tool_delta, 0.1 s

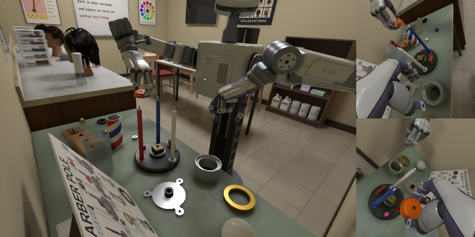R -122 206 639, -5 100 -4, 71 1 -71, 43, tips 15 17 124, 24 74 126, 6 75 126, -10 43 56, -22 41 51. L 168 246 532, 0 100 0, 96 0 -27, 49, tips 16 -15 124, 24 -79 125, 6 -79 126, -10 -40 66, -22 -39 59. Base. Camera 470, 2 44 90, 100 -5 0

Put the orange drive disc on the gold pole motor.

R508552503499499496485t502515498i499492499m500491498r500500500l501500501 L500500500500500500500t500500500i500500500m500500500r500500499l500501499
